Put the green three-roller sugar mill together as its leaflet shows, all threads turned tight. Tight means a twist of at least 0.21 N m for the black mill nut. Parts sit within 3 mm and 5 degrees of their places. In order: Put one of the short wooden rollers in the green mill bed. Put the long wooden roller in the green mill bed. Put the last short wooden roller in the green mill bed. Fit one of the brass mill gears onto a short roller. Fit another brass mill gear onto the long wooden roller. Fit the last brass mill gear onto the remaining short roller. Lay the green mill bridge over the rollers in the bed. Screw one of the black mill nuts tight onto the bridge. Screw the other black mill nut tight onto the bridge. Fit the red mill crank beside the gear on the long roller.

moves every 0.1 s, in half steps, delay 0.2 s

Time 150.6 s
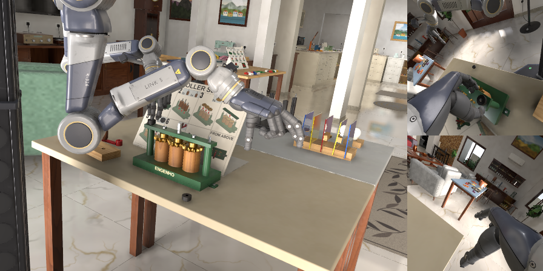C517 R544558438534594499587468463096t515488623i523604625m506606625r490540572l479538570e437561439 L463574540500600500458500591042t515482625i524425625m506425625r490459566l479461560e384542584

R482516509500496500500t500512501i500488500m500488500l500500498 L483484515500498500500
R465534522498492500500t500511501m500488500 L471470531500492500500t500504500
R448550532494482500500t500513500m500488500 L458460548502482498500
R440558537492472500500t500512500i501492499m500488500 L449458562504472496500
R438560539494468500500t500511501i500495501m500494500r500501499l500500499 L451464564506466494500
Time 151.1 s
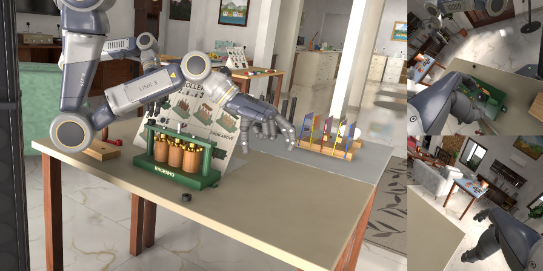C517 R540562440534594499588468466082t515498624i523592626m506596625r490540566l479539560e431560439 L460571543500600500456500590049t515485624i524421625m506421625r490459566l479461560e380541584

R438562537496466500500t500504500i500496500l501500500 L457470564506464494500
R440564537496466500500t500507500i500496500m500497500 L465472568506464494500
R442562539496466500500t501521497i499488499m500489498r500500498l500501498 L471476571506464494500
R444560541496466502500t500504500i500497500m500497500r500500501l500501500 L475480573506464494500
R446558542496468504500t500493500i500502500l500500501 L479482575506464492500
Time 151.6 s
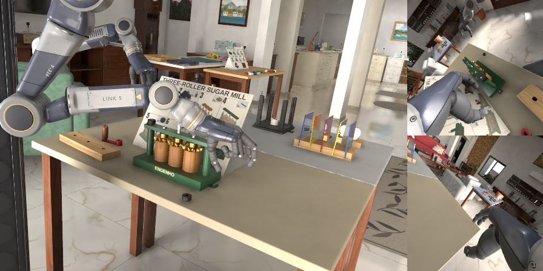C517 R523579451534594504594466496061t515510625i523586625m506587625r490541566l479539559e405553438 L448561562505600506430499571050t515486625i524421625m506421625r490459566l479461560e359537575

R452548540493470512500t499487501 L483484575506464490500
R462540540493474520500 L486486577506464490500
R472536541493476524500 L492486580504464490500
R476536543491478524500 L494488580504464490500
R478538541489478524500 L498488578505464488500
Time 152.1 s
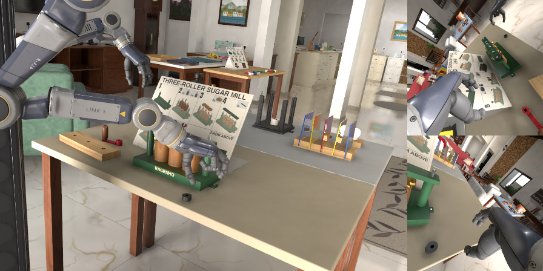C517 R509594463524597508593475525058t515510625i523584625m506584625r490540566l479539560e399548428 L443556584509599514410503543050t515486625i524421625m506421625r490459566l479461560e351536565

R476540539489480524500 L500488578505464488500
R478538535493486518500 L506490578505464488500
R483532527496492510500 L514492577505466486500
R489518516 L525498573503466486500
R496506504500500502500 L537504568503466486500
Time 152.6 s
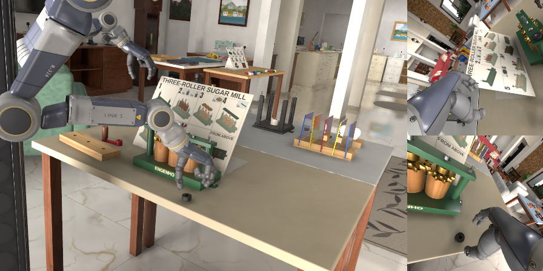C517 R502605474502600501590498544059t515510625i523584625m506584625r490540566l479539560e408553427 L443553607514597521401512509050t515486625i524421625m506421625r490459566l479461560e352538564

L551514562503466486500
L559520557501468488500
L558522543500478492500
L551520528502488494500
L529512513
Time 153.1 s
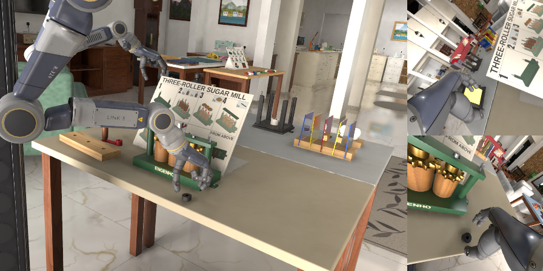C517 R500607476500600500589500545059t515510625i523584625m506584625r490540566l479539560e409553427 L454556627518595527406524478050t515486625i524421625m506421625r490459566l479461560e361542569

hold
hold
hold
hold
hold
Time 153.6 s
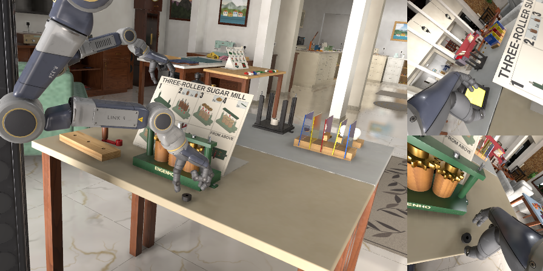C517 R500607476500600500589500545059t515510625i523584625m506584625r490540566l479539560e409553427 L461559631519594528408527473050t515486625i524421625m506421625r490459566l479461560e366543572

L500498496
hold
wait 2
R494514498t500510500i500492500m500492500
R488528495t500513500i500488500m500488500
R490532496t500513500i500488500m500488500
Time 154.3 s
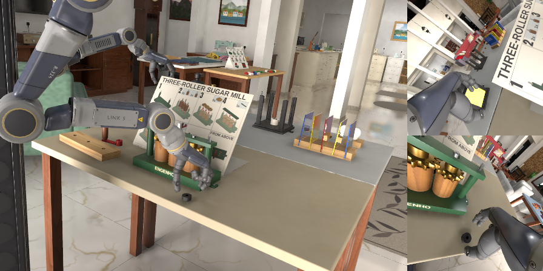C517 R500608476500600500589500545059t515510625i523584625m506584625r490540566l479539560e409553427 L461559631519594529408527473050t515486625i524421625m506421625r490459566l479461560e366544572

R496528496t500511500i500488500m500488500
R498518498t500511500i500488500m500488500
Rt500507500i500492500m500496500
Rt500506498i500497499m500497499r500500499l500500499
Rt501512496i499496498m500495497r500500497l500500497
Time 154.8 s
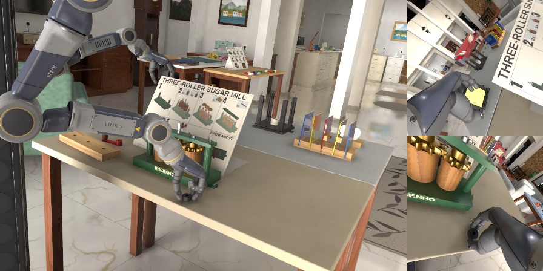C517 R499615476500600500589500545025t515527625i524566626m506566626r490540566l479539560e408553427 L461559631519594529408527473050t515486625i524421625m506421625r490459566l479461560e366543572

Rt502519493i499492497m500491496
Ri499491497m500491496r500500497
Ri499490497m500490497r500500497l501501497
Rr500500497
Ri498490497m500491497r500500497
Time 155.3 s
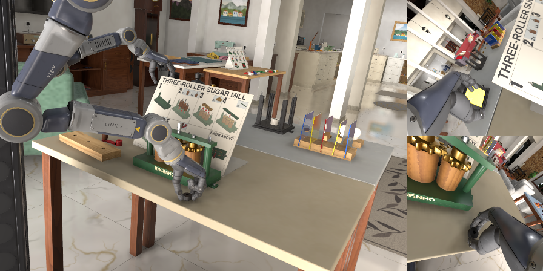C517 R499615476500600500589500545019t515531624i524565625m506564625r490540563l479539557e408553427 L461559631519594529408527473050t515486625i524421625m506421625r490459566l479461560e366543572

Rr500500497l500500498
hold
Rr500501497l500500498
hold
hold
Rt502517495r499501499l500501499
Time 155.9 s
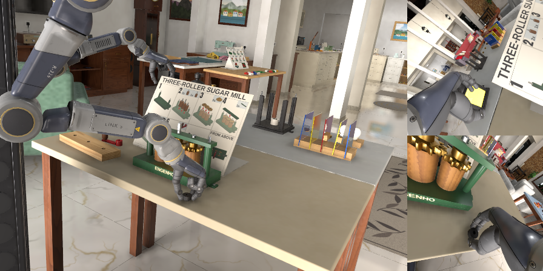C517 R499615476500600500589500545019t515530624i524565625m506564625r490541558l479540553e408553427 L461559631519594529408527473050t515486625i524421625m506421625r490459566l479461560e366543572

hold
hold
R498472502500496500500r500501499l500501499
R498446506500490500500
R496436510500480500500
R497436516500470500500
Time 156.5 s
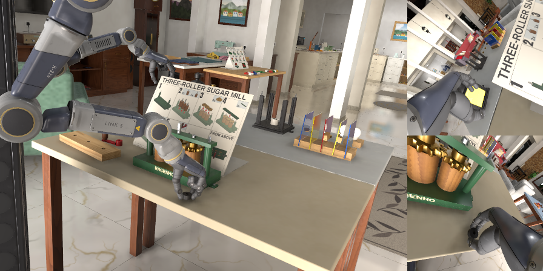C517 R499612476500600500589500547019t516530624i524565625m506564625r490542557l478541551e408553427 L462559631519594529408527473050t515486625i524421625m506421625r490459566l479461560e366544572

R499438518500466500500
R501440518500466500500
R503440520500466500500
R505442520500466500500
R507444522500466500500
